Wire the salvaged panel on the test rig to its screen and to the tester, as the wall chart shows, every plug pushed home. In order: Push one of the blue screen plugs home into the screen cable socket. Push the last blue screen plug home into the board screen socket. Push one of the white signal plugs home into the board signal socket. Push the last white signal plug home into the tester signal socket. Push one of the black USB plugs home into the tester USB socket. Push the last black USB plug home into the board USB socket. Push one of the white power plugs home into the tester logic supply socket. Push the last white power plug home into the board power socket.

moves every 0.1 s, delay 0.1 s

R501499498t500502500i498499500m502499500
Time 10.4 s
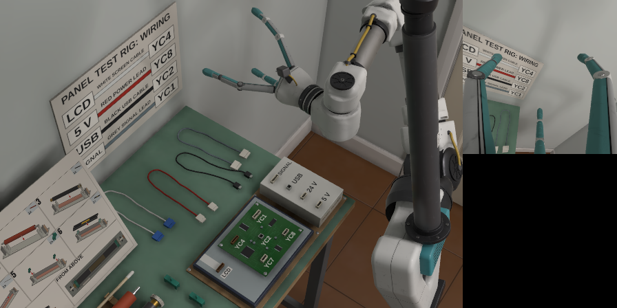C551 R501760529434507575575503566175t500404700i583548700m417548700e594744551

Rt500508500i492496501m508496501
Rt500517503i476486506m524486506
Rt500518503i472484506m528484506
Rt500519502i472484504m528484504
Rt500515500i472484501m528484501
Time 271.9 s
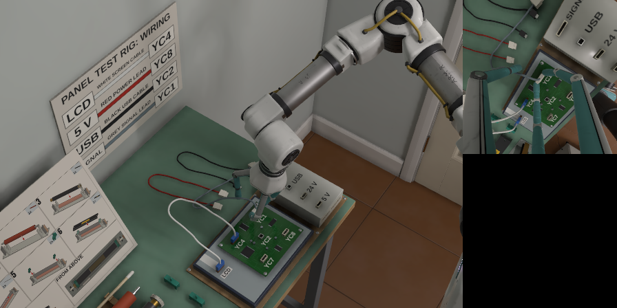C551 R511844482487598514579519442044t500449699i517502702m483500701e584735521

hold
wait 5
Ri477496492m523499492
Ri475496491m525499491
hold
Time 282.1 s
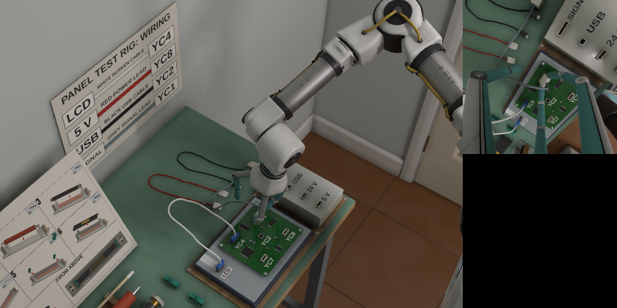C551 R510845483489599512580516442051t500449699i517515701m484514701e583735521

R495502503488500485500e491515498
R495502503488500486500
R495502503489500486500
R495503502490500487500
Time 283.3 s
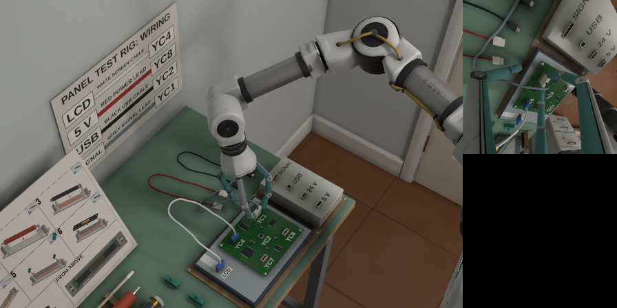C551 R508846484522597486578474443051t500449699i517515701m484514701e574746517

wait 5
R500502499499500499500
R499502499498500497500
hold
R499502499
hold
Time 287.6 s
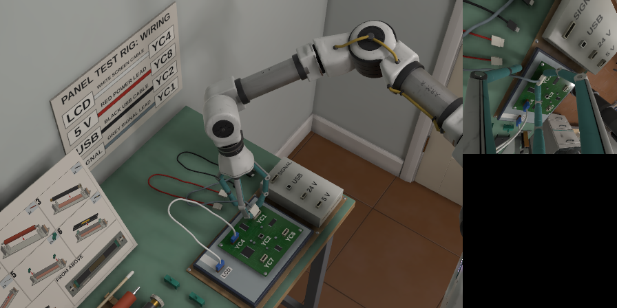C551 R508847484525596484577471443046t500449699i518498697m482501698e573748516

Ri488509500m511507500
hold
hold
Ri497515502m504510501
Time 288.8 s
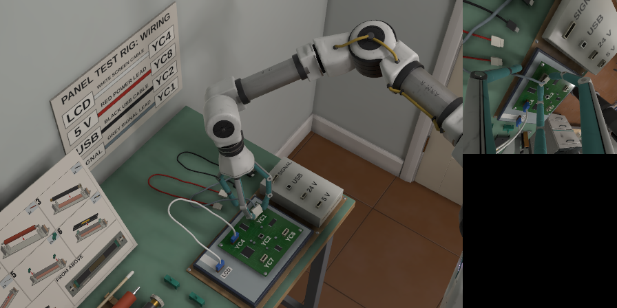C551 R509847484525596484577471443050t500449699i518518700m485507699e573748516

hold
hold
hold
hold
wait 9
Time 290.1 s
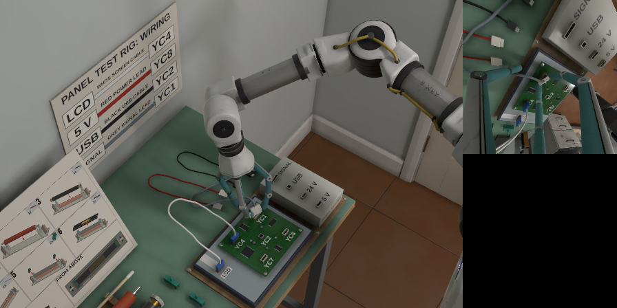C551 R508847484525596484577471443049t500449699i517518700m485506698e573748516

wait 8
R500497498500499501500
R498495497501498502500
R494494496502496505500
R491495494504494508500
R488496493505493511500
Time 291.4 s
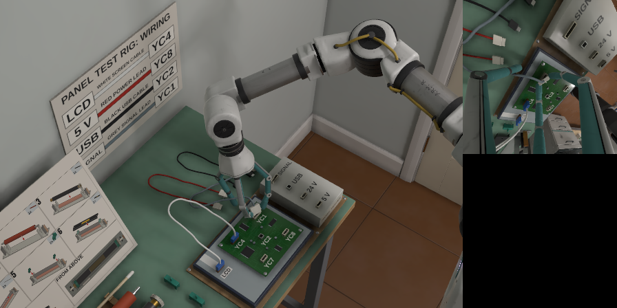C551 R507846484522596486579474445049t500449699i517518700m485506698e573747516

R488498493505493511500
R491500494504494508500
R495503496
R498505497
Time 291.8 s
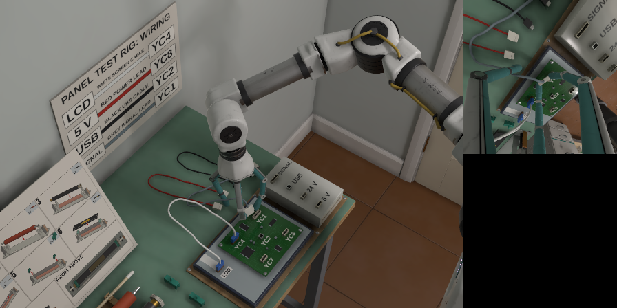C551 R503846483513599492585485450049t500449699i517518700m485506698e573745516

R500506498
R500506499500500501500
R500504499
R500503499
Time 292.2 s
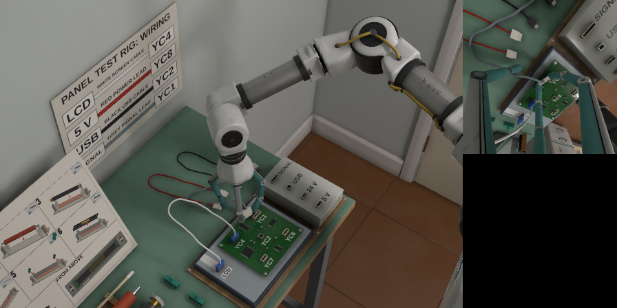C551 R503848483512599493586486451049t500449699i517518700m485506698e573746516

hold
hold
hold
hold
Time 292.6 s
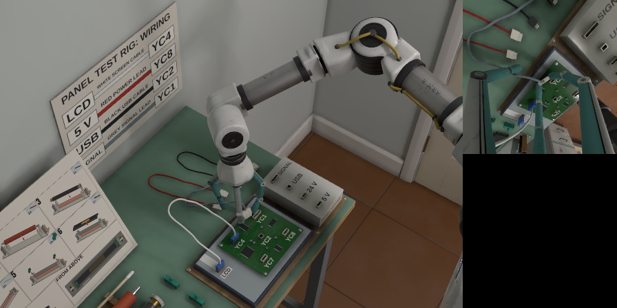C551 R503849483512599493586486451049t500449699i517518700m485506698e573746516

hold
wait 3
Ri504493499m495503499
Ri506494499m496502499
Ri507495498
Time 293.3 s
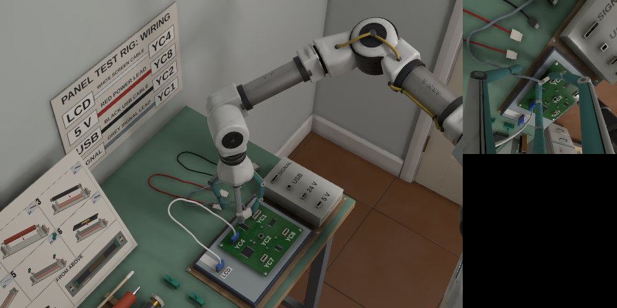C551 R503849483512599493586486451050t500449699i519515700m483507698e573746516

Ri505497499m494504500
Ri500499500m496504501
Ri497501501m498503502
Rm501502502
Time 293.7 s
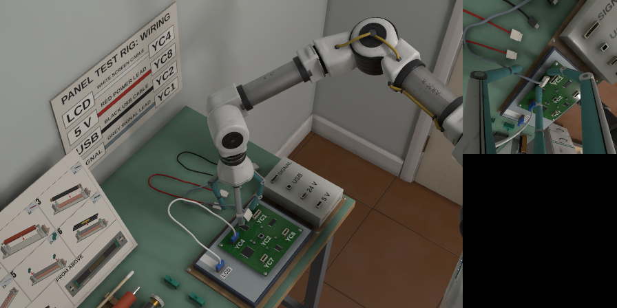C551 R503849483512599493586486451056t500449699i524511699m477511698e573746516

Rm502501502
Rm503502502
Rm503503501
hold
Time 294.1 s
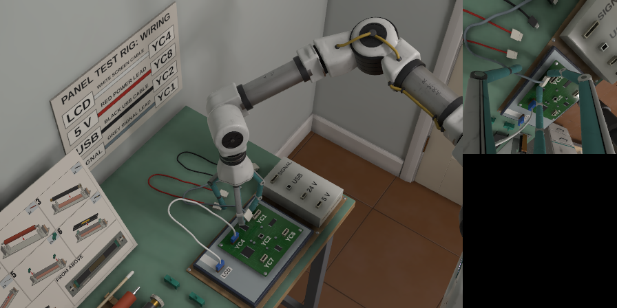C551 R502849483511599493586486451054t500449699i522512699m479511700e573746516

Rm502503500
Rm500502499
Rm498501499
Rm496499498
Rm495498499
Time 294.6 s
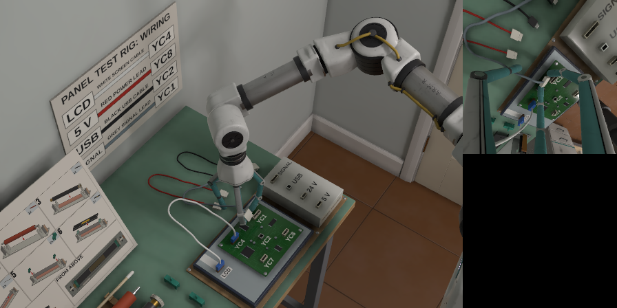C551 R503849483512599493586486450054t500449699i522512699m480514699e573746516

Rm495496500
Rm500499501
Rm503500502
Rm507501502
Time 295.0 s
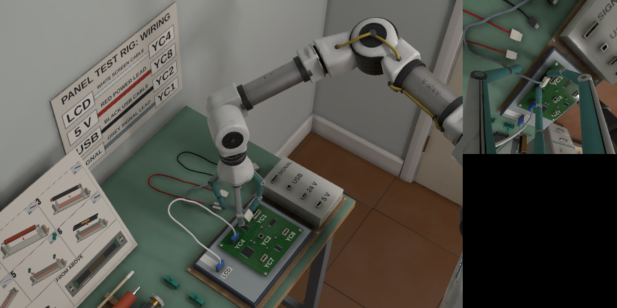C551 R503849483512599493586486451056t500449699i522512699m476511699e573746516

R501498499501500501500m508503502
R502497499502500503500m508504501
R502496499503500505500
R501494498504499506500m499500499
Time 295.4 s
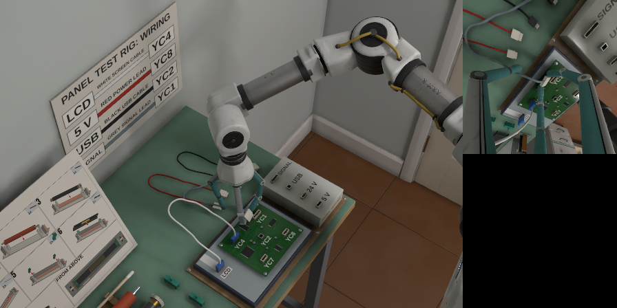C551 R503849483510599494586488450053t500449699i522512699m484514701e574745517

R501493498504499506500m493497498
R501493498504499505500i498500500m490494498
R501495498503500504500i499500500m494498499
Rm500501500e503494501
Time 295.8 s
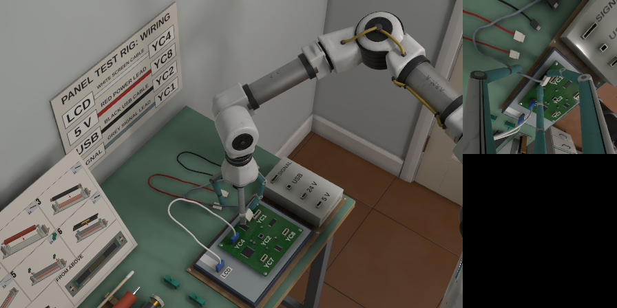C551 R502847483504600498587495451055t500449699i521512699m476510699e576743518

Rm503502501
hold
R500499498
Rm501500500
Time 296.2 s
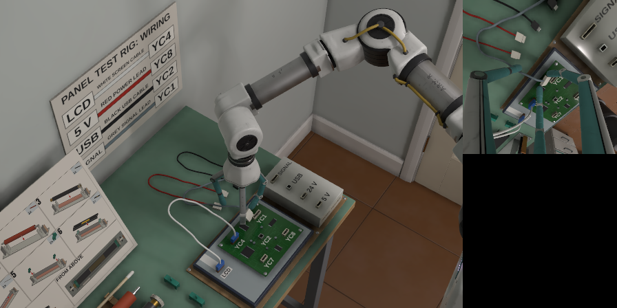C551 R502847483503600499587497451054t500449699i521512699m478512700e576741518

hold
hold
hold
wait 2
R501500499
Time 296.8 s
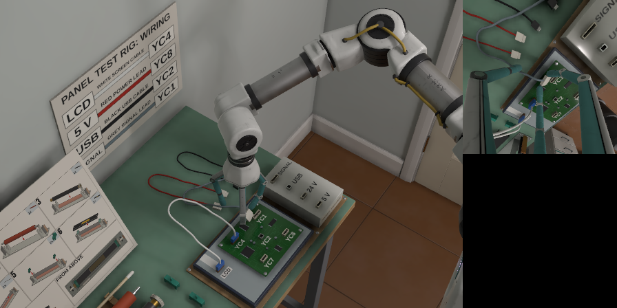C551 R502847483503600499587497451054t500449699i521512699m479512700e576741518

R501501499
hold
hold
hold
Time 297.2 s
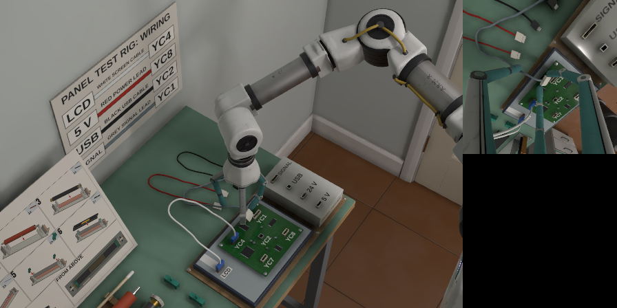C551 R502847483503600499587497451054t500449699i521512699m479512700e576742518

hold
Ri494496501m507496500
hold
Ri494496500m507497500
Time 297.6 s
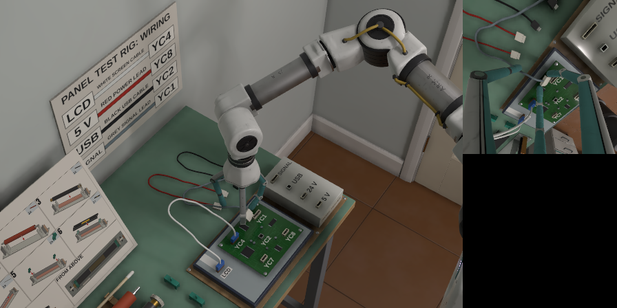C551 R502847483503600499587497451050t500449699i519511700m481510700e576742518

Ri491496499m507497500
Ri490496499m508498500
Ri491497499
Ri492499498m509499499
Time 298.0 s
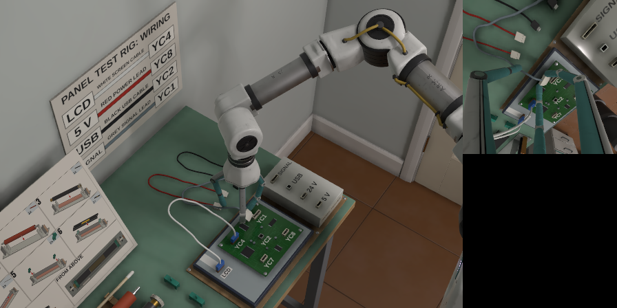C551 R502847483503600499587497451047t500449699i517508702m482508702e576742518

hold
Ri492500498
hold
hold
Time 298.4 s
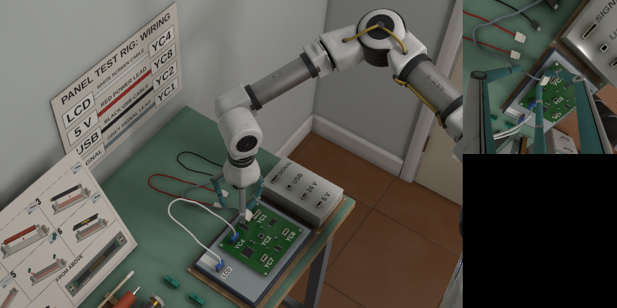C551 R502847483503600499587497451047t500449699i517508702m482508702e576742518

R501495498
R501491498
R502487498501500502500
R503486498503501504500
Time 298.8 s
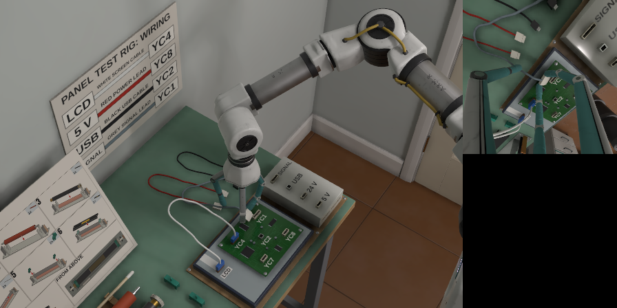C551 R503846483503600499587497451047t500449699i517508702m482508702e576741518

R507488498506502509500
R510492497509504514500
R513495497511504518500
R514496496512505520500
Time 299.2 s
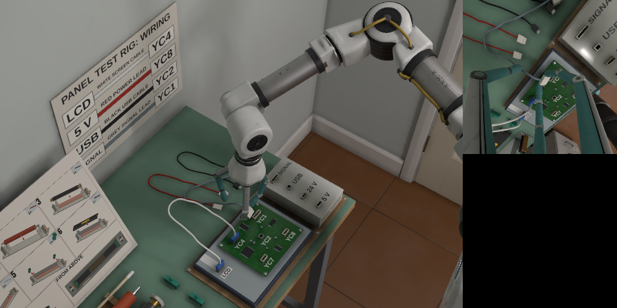C551 R504843483493600506585509449047t500449699i517508702m482508702e581736520

R514496496513505520500e513479502
R514497495513505520500
R513497495513505520500
R513498495513504520500
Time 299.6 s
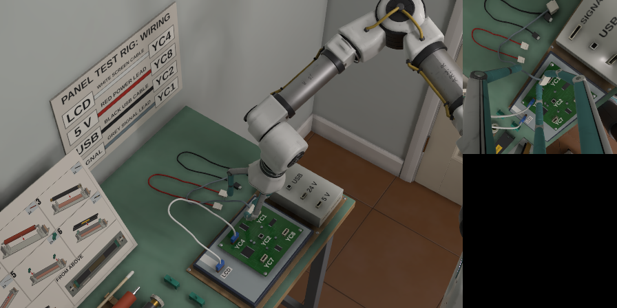C551 R507842483472594521578534447047t500449699i517508702m482508702e584730520

R513498496513505520500
R512498496512505520500
R509499496510504516500e487506494
R506500496507503512500
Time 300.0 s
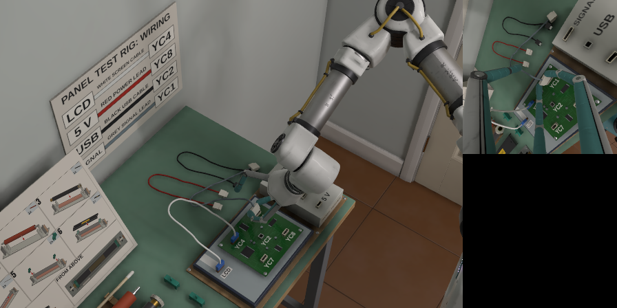C551 R510841483455582535566557450047t500449699i517508702m482508702e582730519

hold
R502500498
hold
R501499499501500501500
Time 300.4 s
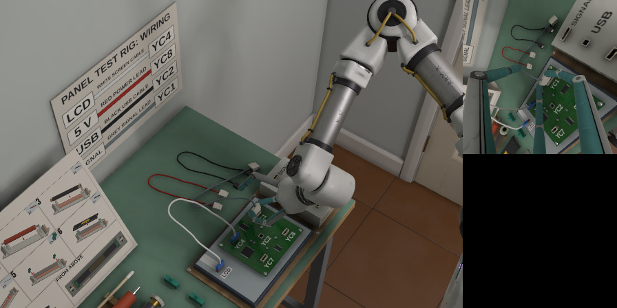C551 R510841483450577539560564452047t500449699i517508702m482508702e579731517

hold
hold
hold
hold
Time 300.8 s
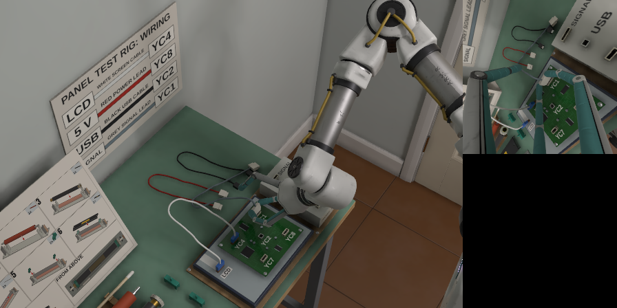C551 R510841483449576540560565452047t500449699i517508702m482508702e579732517

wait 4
R500500500497500502500
R500502501495499503500
R500503501495499503500
R501503500
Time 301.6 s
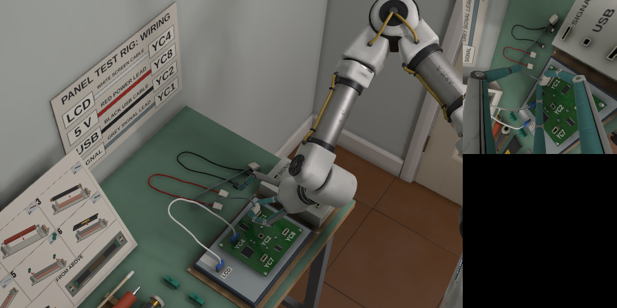C551 R510842484447577537558564450047t500449699i517508702m482508702e582733520

R501502499
R501501499500500501500
R501501499
hold
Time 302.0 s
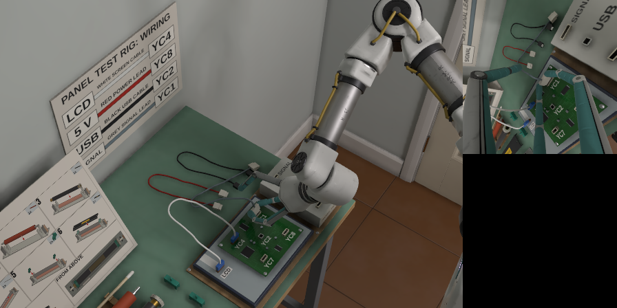C551 R510842484446576536558564450047t500449699i517508702m482508702e583734520

hold
R501500498
R501500497
hold
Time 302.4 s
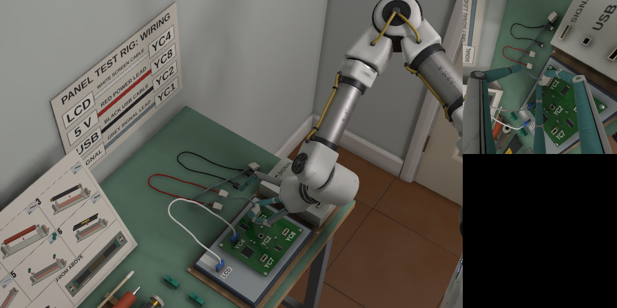C551 R510843484446576536558564450047t500449699i517508702m482508702e583734520

hold
R501500498
hold
R502500498
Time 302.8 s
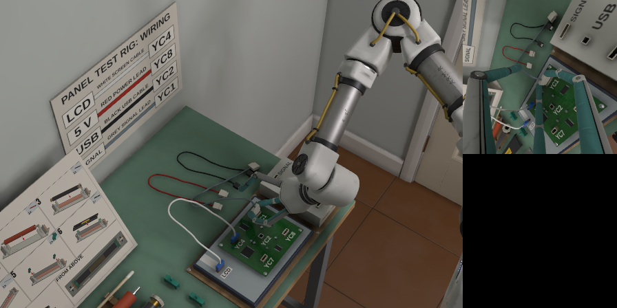C551 R510843483446576536558564450047t500449699i517507702m482507702e583734520

hold
R502500498
R501500497
R501501497
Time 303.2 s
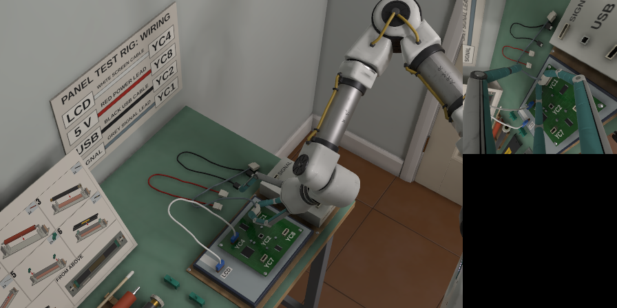C551 R511843483446576536558564450047t500449699i517507701m482507702e583734520

hold
R502500498
R502500498
R502500498
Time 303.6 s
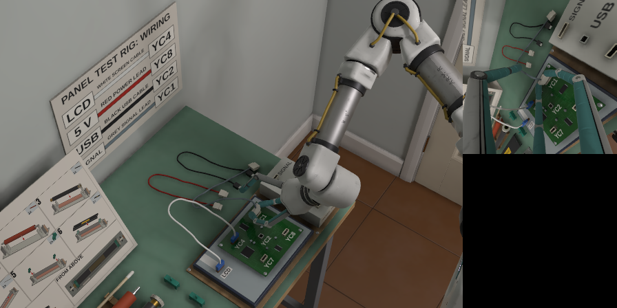C551 R511843483446576536558564450046t500449699i517506701m482506702e583735520

R502500498
hold
hold
R501500498
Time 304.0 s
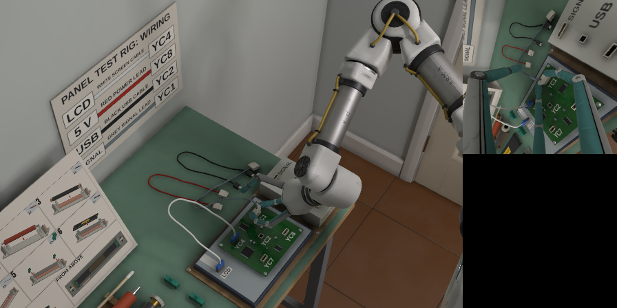C551 R511843483446576536558565450046t500449699i517506701m482506702e583735520

hold
hold
hold
hold
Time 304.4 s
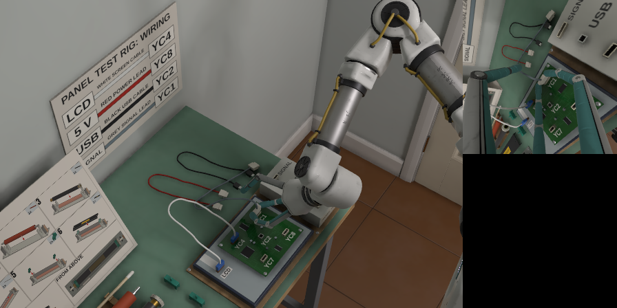C551 R511843483446576536558565450046t500449699i517506701m482506702e583735520

hold
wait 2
R502501500497500502500
R502501501495500504500e517502510
R503501501494500504500
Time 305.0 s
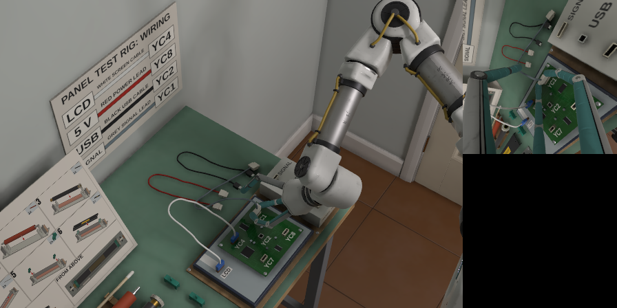C551 R511843483445576535557565449046t500449699i517506701m482506702e585735521

R503501501495500503500
R501501498500500499500
R499500496506500496500
R497500494510500493500
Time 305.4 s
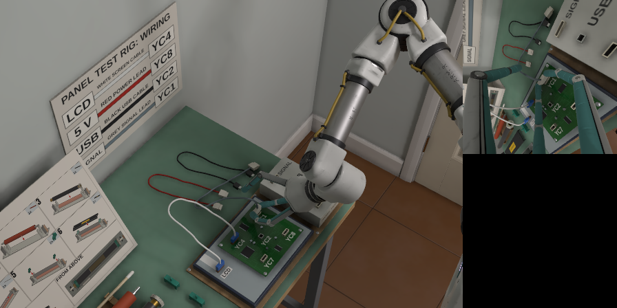C551 R512843483443576532555564447046t500449699i517506701m482506702e586735522

R496500493511500491500
R497500494509500493500
R499500496505500496500
R502500499499500501500
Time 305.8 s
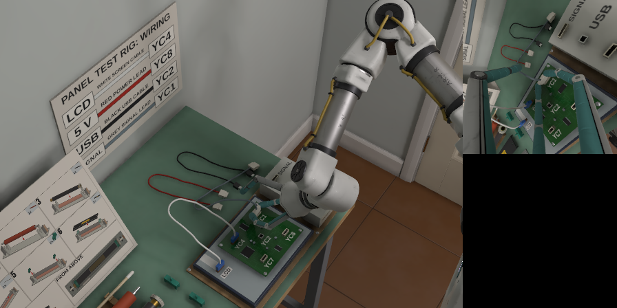C551 R511843482449576540561565453046t500449699i517505701m482506702e577734517

R503500502494500505500e521502513
R503500502493500505500
hold
hold
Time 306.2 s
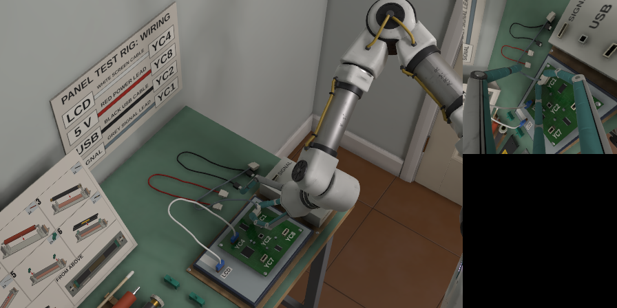C551 R511843482446576537558565451046t500449699i517505701m482506702e582734520

hold
hold
hold
hold
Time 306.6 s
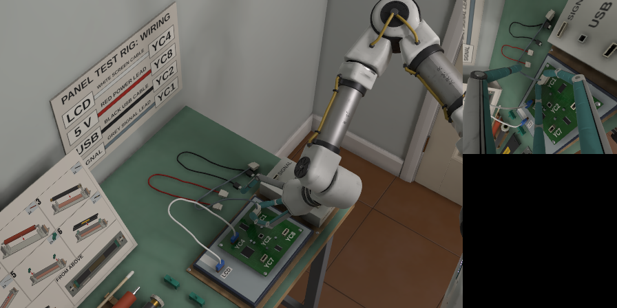C551 R511843482446576536558564450046t500449699i517505701m482506702e582734520

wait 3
R502502498503500503500
R503503497505500507500
R504504496507500510500
R504504496508500511500
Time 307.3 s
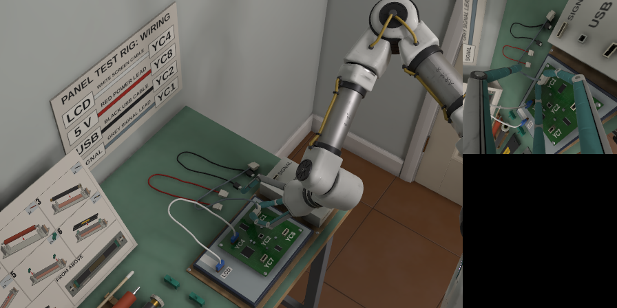C551 R512844482443573538555568452046t500449699i517505701m482505702e580737519

hold
hold
hold
hold
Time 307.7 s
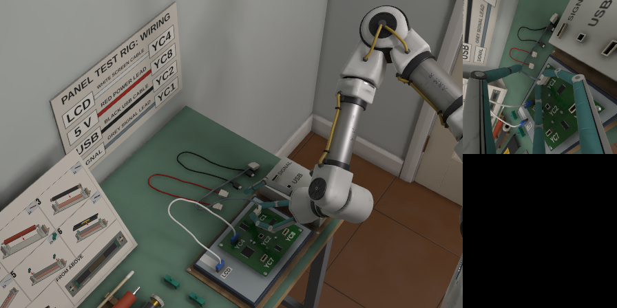C551 R512844482438566542550575456046t500449699i517505701m482505702e577740518

hold
R499500497503500499500
R499500497504500497500
R499500496505500496500e487496491
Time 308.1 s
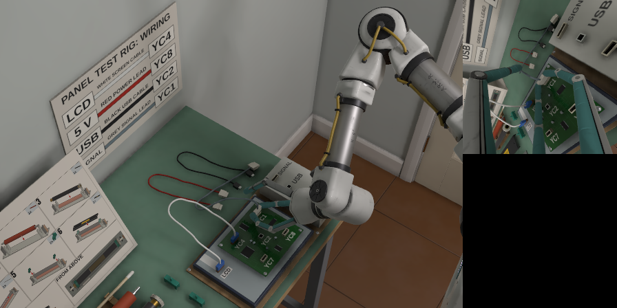C551 R512844482438565543550576458046t500449699i517505701m482505702e576741517

R499500497
R500501499500500500500
R501501500496500504500
R502501502492500506500
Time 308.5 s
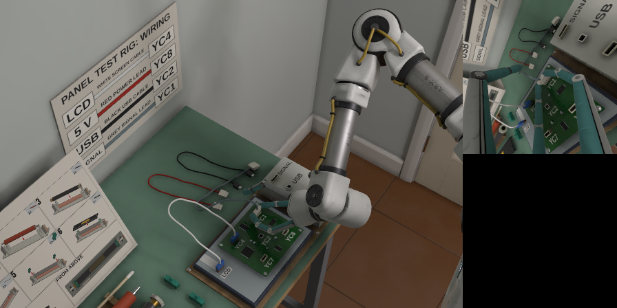C551 R512844482439565544551576459046t500449699i517505701m482506702e574740516

R503501502491500507500
R503501502493500505500
R502501500
R500500498501500499500
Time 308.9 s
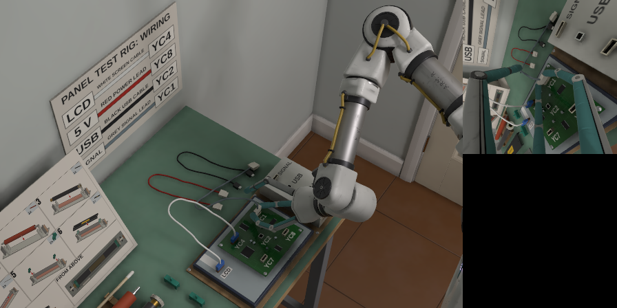C551 R512844482435565539546575453046t500449699i517505701m482506702e581741521

R499500497505500496500
hold
R499500497504500497500
hold
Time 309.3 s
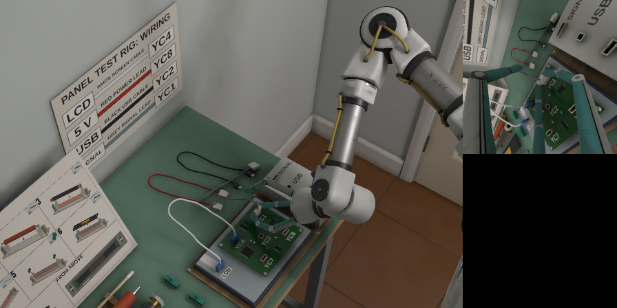C551 R512844482437565542549576456046t500449699i517505701m482506702e578741519

hold
hold
hold
hold
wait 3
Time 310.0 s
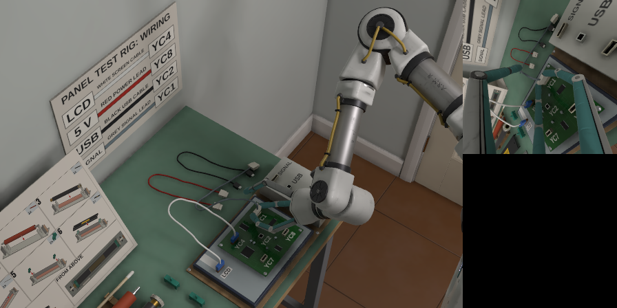C551 R512844482437565542549576457046t500449699i517505701m482506702e577741518

R500500499
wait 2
Ri487501497m514499495
Ri481502495m520500493
Ri475503493m525501492
Ri471503492m530502491
Ri470503491m530503491
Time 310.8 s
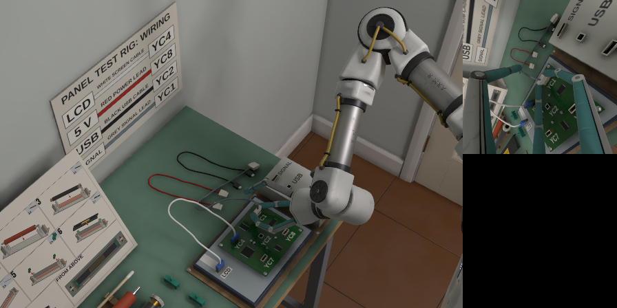C551 R512844482437565542549576457045t500449699i516505701m483506701e577741518

hold
hold
hold
hold
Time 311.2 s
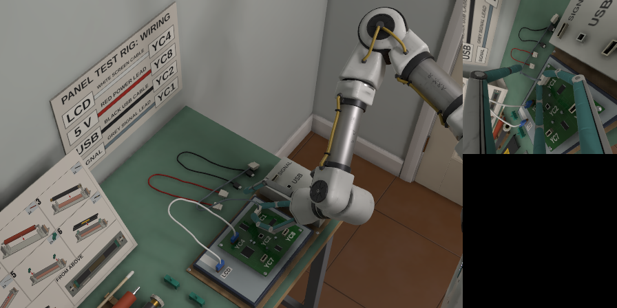C551 R512844482437565542549576457045t500449699i516506701m483508701e577741518

R500500499
R499500499
hold
R498500499
hold
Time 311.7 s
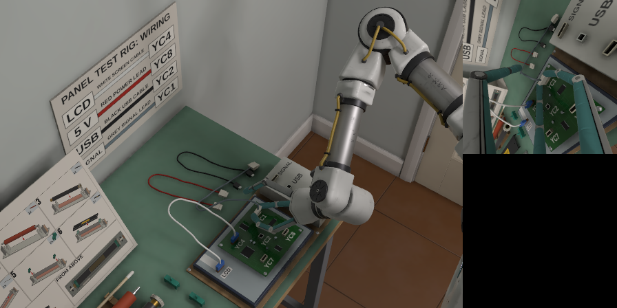C551 R512844482437565542549576457046t500449699i516506701m483509701e577741518

hold
hold
R500502500498500502500
R501503500496500503500
